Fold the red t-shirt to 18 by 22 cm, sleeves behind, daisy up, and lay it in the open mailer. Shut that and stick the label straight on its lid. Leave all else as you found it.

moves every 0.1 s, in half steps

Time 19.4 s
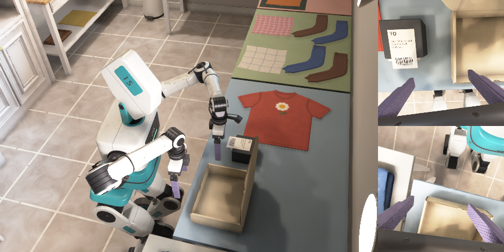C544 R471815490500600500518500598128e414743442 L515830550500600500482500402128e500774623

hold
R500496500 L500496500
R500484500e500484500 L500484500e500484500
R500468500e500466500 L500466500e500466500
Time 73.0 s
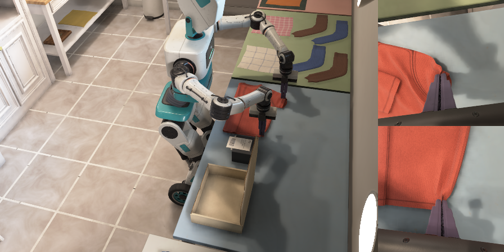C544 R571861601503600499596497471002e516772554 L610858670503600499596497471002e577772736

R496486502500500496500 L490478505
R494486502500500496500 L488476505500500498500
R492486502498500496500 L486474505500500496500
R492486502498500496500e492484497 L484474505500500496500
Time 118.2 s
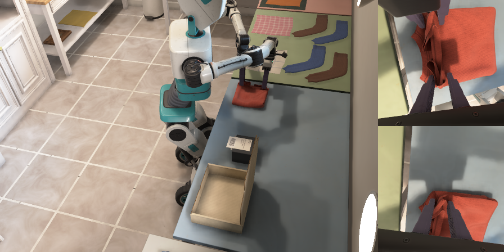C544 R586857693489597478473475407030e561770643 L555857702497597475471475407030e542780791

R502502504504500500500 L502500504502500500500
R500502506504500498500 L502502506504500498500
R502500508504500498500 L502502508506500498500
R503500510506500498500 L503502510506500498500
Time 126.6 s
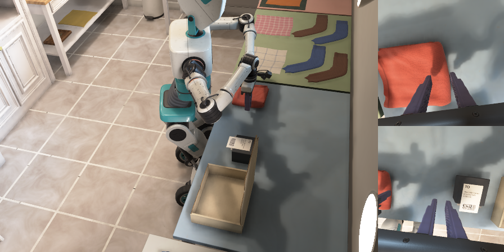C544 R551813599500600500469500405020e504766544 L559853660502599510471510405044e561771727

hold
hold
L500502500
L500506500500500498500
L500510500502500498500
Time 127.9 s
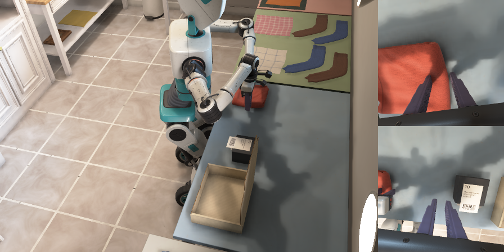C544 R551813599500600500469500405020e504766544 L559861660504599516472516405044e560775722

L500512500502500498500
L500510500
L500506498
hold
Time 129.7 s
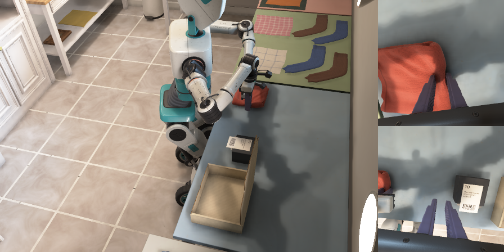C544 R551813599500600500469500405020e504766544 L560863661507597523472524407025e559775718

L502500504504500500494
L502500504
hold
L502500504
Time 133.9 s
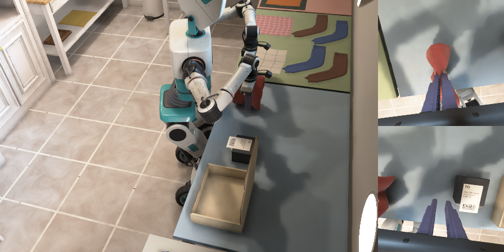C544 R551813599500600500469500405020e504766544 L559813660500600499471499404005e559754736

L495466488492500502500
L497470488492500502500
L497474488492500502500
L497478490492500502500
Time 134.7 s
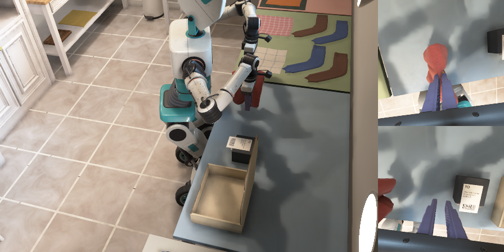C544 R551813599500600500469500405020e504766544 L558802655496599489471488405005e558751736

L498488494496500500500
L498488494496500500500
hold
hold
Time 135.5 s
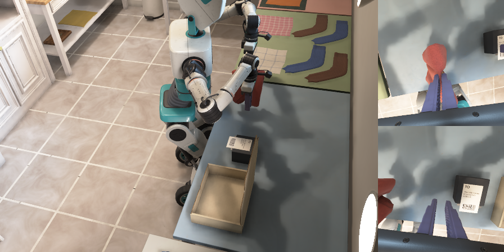C544 R551813599500600500469500405020e504766544 L558800655496599487471486405005e558751736

hold
hold
hold
hold
hold
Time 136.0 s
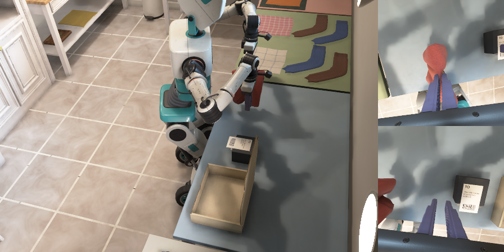C544 R551813599500600500469500405020e504766544 L558800655496599487471486405005e558751736

hold
L498500496498500502500
L498500492
L497500488498500500500
L495500486498500500500e498494494
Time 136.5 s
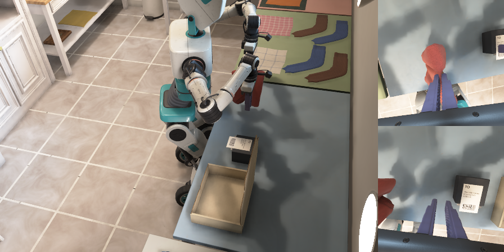C544 R551813599500600500469500405020e504766544 L557801653495599486471485405005e558751736

L495500482496500500500
L493500480496500500500
L493502476496500502500
L492502472494500502500
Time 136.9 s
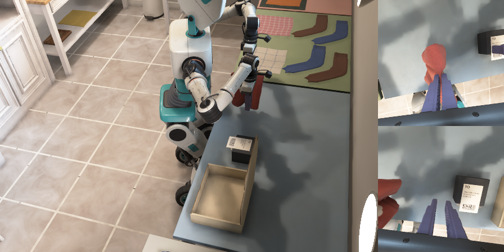C544 R551813599500600500469500405020e504766544 L556801649495598483472483406005e558751733

L492500470494500502500
L490500473494500500500
L490502475494500500500
L493500478
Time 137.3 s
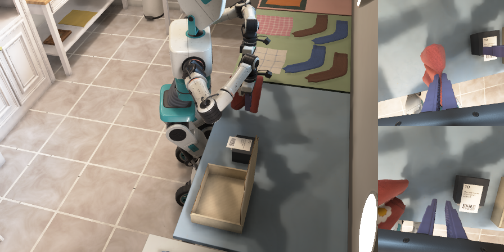C544 R551813599500600500469500405020e504766544 L554801643494598479472478407005e558752730

L495500482496500502500
L497500484
L497500488496500500500
L497500490
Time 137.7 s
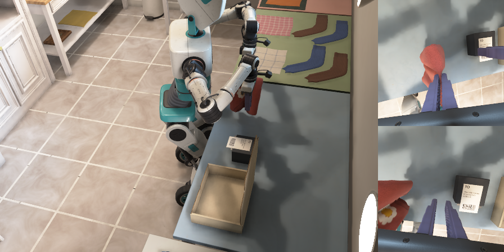C544 R551813599500600500469500405020e504766544 L553801639493597477472476407005e558752728

L500502498
L500506504
L502508508
L503506510498500500500
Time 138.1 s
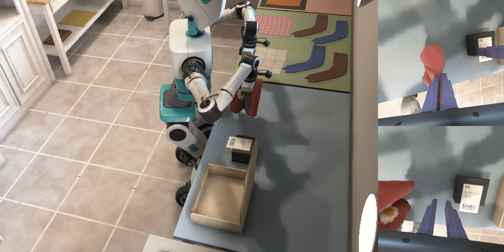C544 R551813599500600500469500405020e504766544 L553802639493597477472476407005e558753729

L503506510
L503506510498500502500
L503508510
L503510510
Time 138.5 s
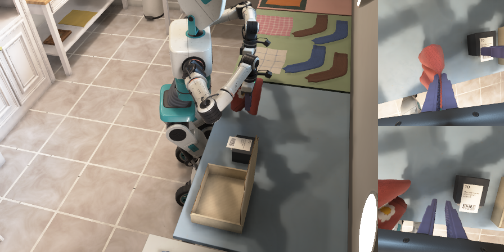C544 R551813599500600500469500405020e504766544 L554804642492597475472474408005e559755732

L503510512498500500500
L505512514
L505512516
L505514516498500500500
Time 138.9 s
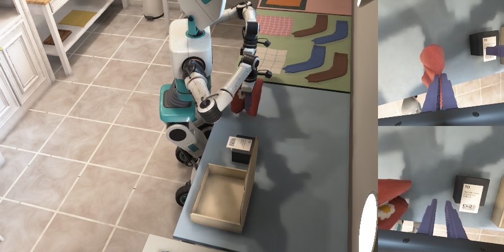C544 R551813599500600500469500405020e504766544 L555806645492596474472473408005e560757735

L505516516
L505516518498500502500
L507518520496500502500
L507520522
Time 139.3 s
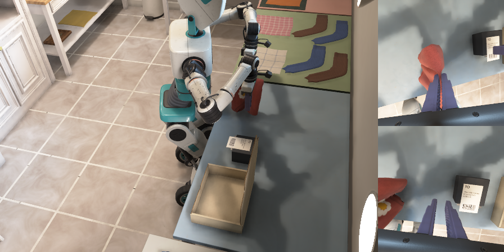C544 R551813599500600500469500405020e504766544 L556809648492596473473471408005e560760741

L507522524496500502500
L507524524496500502500
L508528526496500500500
L508528526496500500500
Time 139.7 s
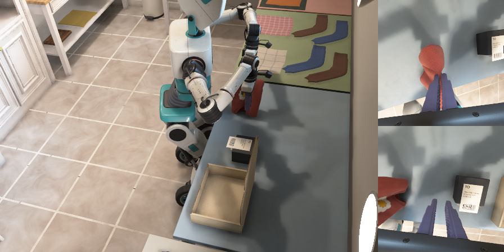C544 R551813599500600500469500405020e504766544 L558816654491595469473468409005e561765748

L508530528496500502500
L510532529494500502500
L510534529494500502500
L508536532496500502500
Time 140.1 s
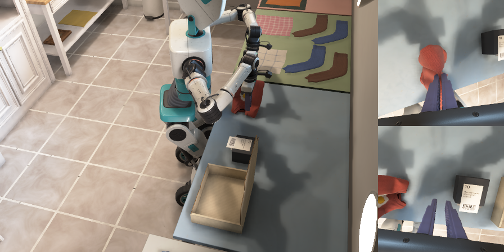C544 R551813599500600500469500405020e504766544 L559823660490593465473464411005e560771757

L508536532496500502500
L510536531494500502500
L510536533494500500500e485520545
L510538533494500500500e483524545
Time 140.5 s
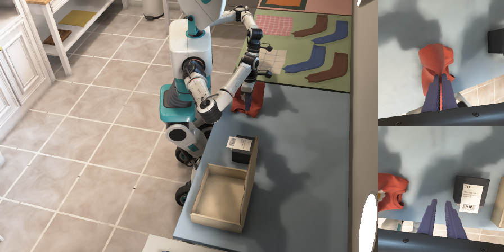C544 R551813599500600500469500405020e504766544 L561831667489592462474460412005e557777767

L510538535494500502500e482526539
L512540535494500502500e480528539
L512540535494500502500
L510542537494500502500
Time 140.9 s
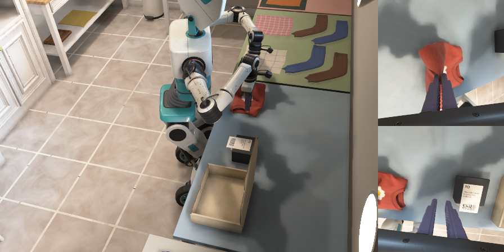C544 R551813599500600500469500405020e504766544 L564839675487590458474456414005e553783776

L510540535494500502500
L510538535496500500500
L510536533496500500500
L510534531494500502500
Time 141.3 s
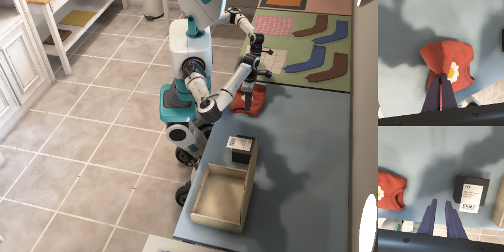C544 R551813599500600500469500405020e504766544 L566847682486588455475453416005e547789783

L510530527494500502500
L510524527496500500500
L508520526496500500500
L507518522496500502500
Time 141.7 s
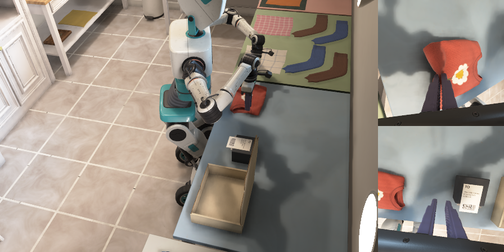C544 R551813599500600500469500405020e504766544 L568854689485586451475448418005e542792788

L505516520496500502500
L505512518
L505508518498500500500
L505508516496500500500
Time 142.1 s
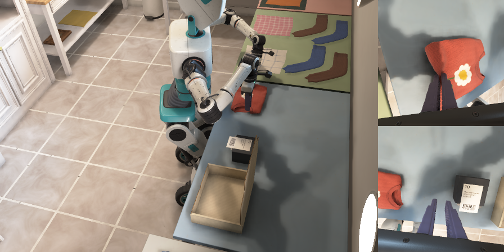C544 R551813599500600500469500405020e504766544 L569856693484584449476446419005e540794791

L505508512
L503506512498500502500
L503504510
L503504510498500500500
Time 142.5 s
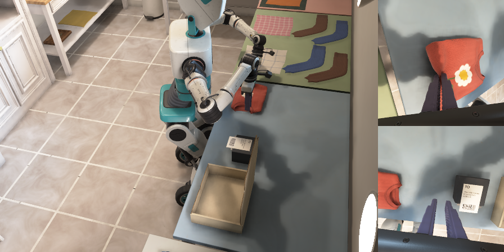C544 R551813599500600500469500405020e504766544 L570858695484583447476444420005e538795792

L503504510498500500500
L502504508
L502502508498500500500
L502502506
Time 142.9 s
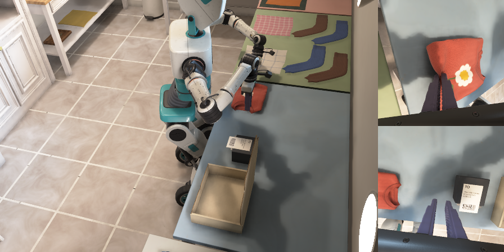C544 R551813599500600500469500405020e504766544 L570859697484582446476443421005e537795794

L502500504
hold
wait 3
L500500502
L500498504504500500507
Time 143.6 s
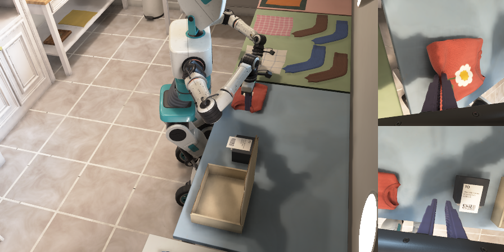C544 R551813599500600500469500405020e504766544 L571859698484582445476443421005e536795794

L502498504506500498500
L502496506508500498517
L502496508510500497500
L502494508512500497525
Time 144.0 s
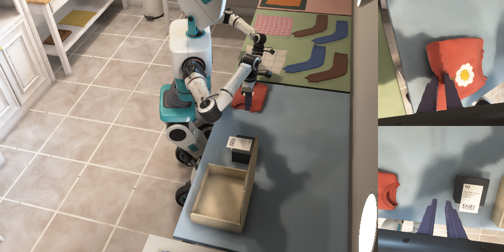C544 R551813599500600500469500405020e504766544 L571858699485586450475448418022e537793793

L502494508512500497500
L502496508510500497504
L500498504508500498500
L500498504506500498500
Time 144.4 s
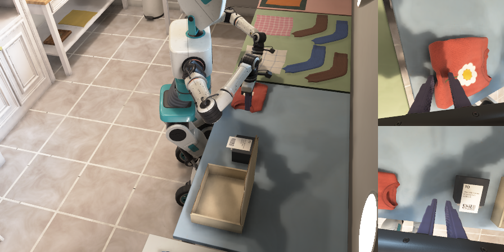C544 R551813599500600500469500405020e504766544 L571857701487589457474455414034e539791792

L500498504504500498500
L502496506506500498504
L502496508508500498500
L503494510510500497504
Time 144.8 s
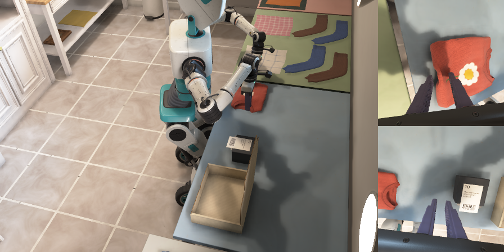C544 R551813599500600500469500405020e504766544 L572856702489591461474460412038e540790792

L503490510514500497500
L503488510516500495500
L502484508518500495500
L502482506516500495500
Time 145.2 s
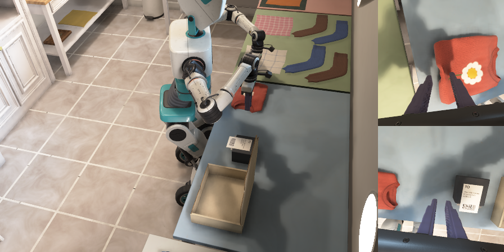C544 R551813599500600500469500405020e504766544 L572853704491596472473471408042e543786789

L502478502514500495500e517476483
L500478498512500497503e517474483
L498480496510500497500
L498484496
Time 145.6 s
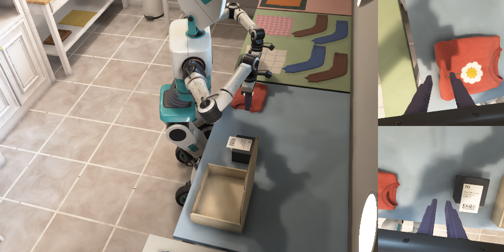C544 R551813599500600500469500405020e504766544 L573849704494598480472479406042e546781786

L500486496504500500500
L500490498504500500500
L500494498
hold
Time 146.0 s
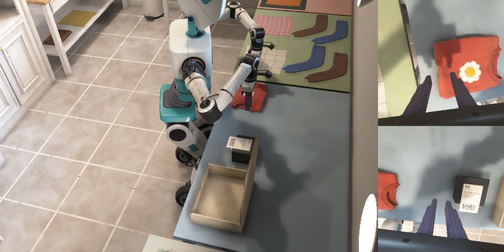C544 R551813599500600500469500405020e504766544 L572847703495598483472482406045e548780784

hold
hold
L500504498502500500500
L498506496502500500503
L498508494502500498500
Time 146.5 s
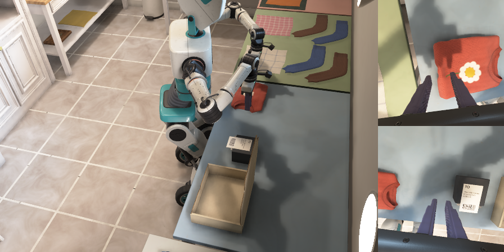C544 R551813599500600500469500405020e504766544 L572847703495599484472483405045e548780784

L496508494504500498505
L496512492
L497514490506500500504
L496518492506500498500
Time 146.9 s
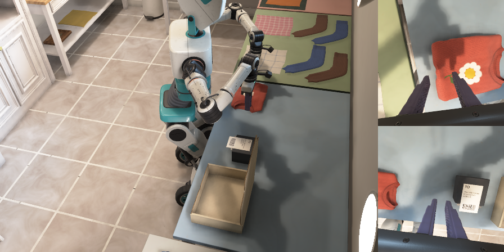C544 R551813599500600500469500405020e504766544 L571849701496599486472486405054e550781781

L496520492506500498500
L498522496506500498500
L500524498506500498500
L500526498
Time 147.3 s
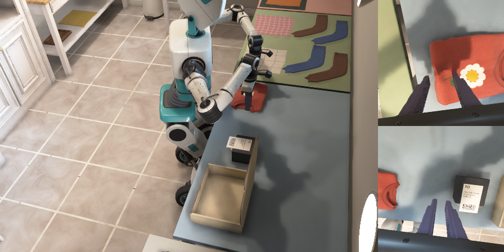C544 R551813599500600500469500405020e504766544 L571855700498600492471491405054e552782778

L498524498502500500503
L500522498502500500500
L500520500502500500500
L500518500
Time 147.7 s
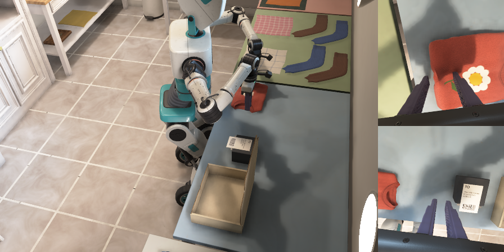C544 R551813599500600500469500405020e504766544 L571860700498600493472493404057e552784776

L500514500
L500510500502500498500
L500508500502500498493
L500506500500500500500
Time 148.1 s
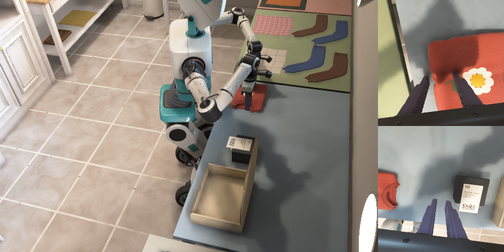C544 R551813599500600500469500405020e504766544 L571862700498600494471494404057e552785776

L500502498
L500500498
L500500496500500500494
hold
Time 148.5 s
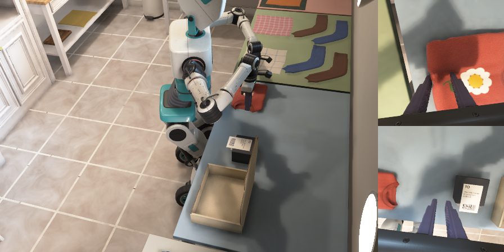C544 R551813599500600500469500405020e504766544 L571862699498600494472493404044e552786775

L498500496
L498500496498500500500
L500500496498500500493
L500502496
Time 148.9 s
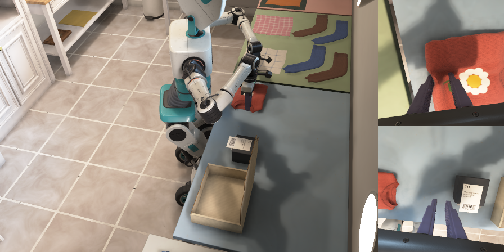C544 R551813599500600500469500405020e504766544 L570862698498600493472493404037e552786775

hold
L498500498498500500500
L498500496498500502494
hold
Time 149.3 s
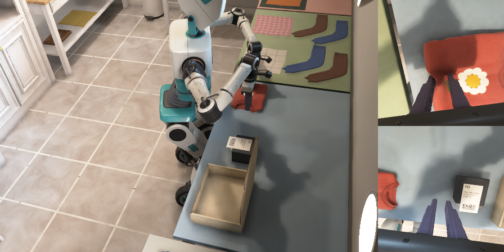C544 R551813599500600500469500405020e504766544 L570862698498600492472492404031e552786775

L500500496
L500500496498500500500
L500500496498500500494
L498500496498500500500
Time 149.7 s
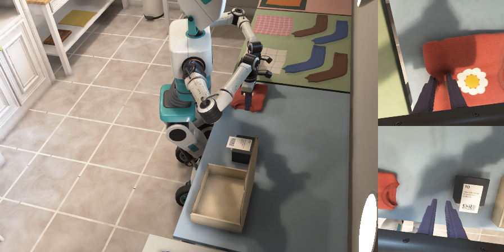C544 R551813599500600500469500405020e504766544 L570862697497600491472491405025e553786775

L498500496498500500500
L498502498498500500500
L500502498498500500494
L500500496498500500500
